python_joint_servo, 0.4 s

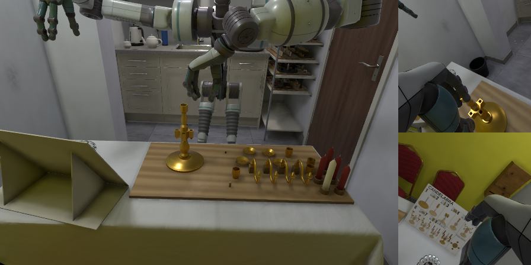R joints 33 97 14 113 89 -73 26, 604 -510 486, 0 0 -100, 100 0 0, 119, tips 21 -14 152, 30 130 154, 6 130 155. L joints 127 38 -102 103 126 -57 -53, 631 -11 301, 0 -1 -100, 29 96 -1, 34, tips 22 -31 153, 34 -86 154, 9 -85 154. Torso joints 452. Base. Camera 1419 96 565, -88 -14 -46, -16 99 1
right.servo_j([0.570, 1.690, 0.250, 1.980, 1.557, -1.271, 0.457])
right.gripper.move(0.119)
right.move_thumb(0.021, -0.014, 0.152)
right.move_index(0.030, 0.130, 0.154)
right.move_middle(0.006, 0.130, 0.155)
left.servo_j([2.210, 0.656, -1.780, 1.802, 2.203, -0.997, -0.926])
left.gripper.move(0.034)
left.move_thumb(0.022, -0.031, 0.153)
left.move_index(0.034, -0.086, 0.154)
left.move_middle(0.009, -0.085, 0.154)
torso.move(0.452)
base.move(0.000, 0.000, 0.000)

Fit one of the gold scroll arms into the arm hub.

right.servo_j([0.569, 1.694, 0.251, 1.979, 1.558, -1.271, 0.457])
left.servo_j([2.183, 0.856, -1.829, 1.826, 2.195, -0.999, -0.942])
